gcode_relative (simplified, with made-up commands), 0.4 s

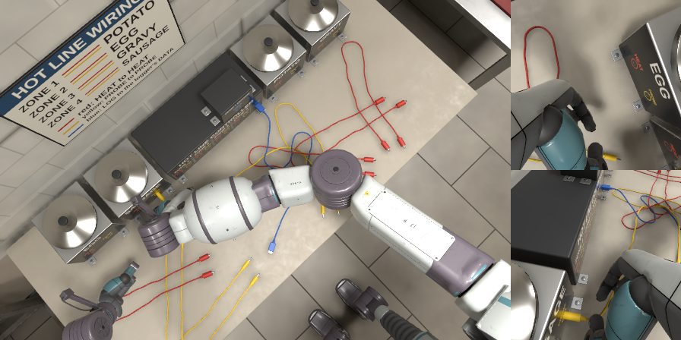R 817 111 61, 41 25 -87, -19 -91 -36, 12, tips 24 35 133, 26 81 135, 9 54 93. L 756 307 84, 16 -86 -49, -9 -50 86, 9, tips 25 -37 133, 26 -80 135, 8 -54 91. Base. Camera 539 7 1260, 13 -12 -98, -73 -68 -2

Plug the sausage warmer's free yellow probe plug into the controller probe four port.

T1 G91 G1 X-19.0 Y-84.2 Z8.1 A6.5 B-0.5 C2.9 S12.2
T2 G91 G1 X-25.7 Y-66.8 Z-1.2 A11.1 B-2.3 C18.1 S11.2
T2 M100 (thumb) 0.0 2.4 0.8
T2 M100 (index) -0.1 -0.9 1.0
T2 M100 (middle) 0.0 0.0 2.1
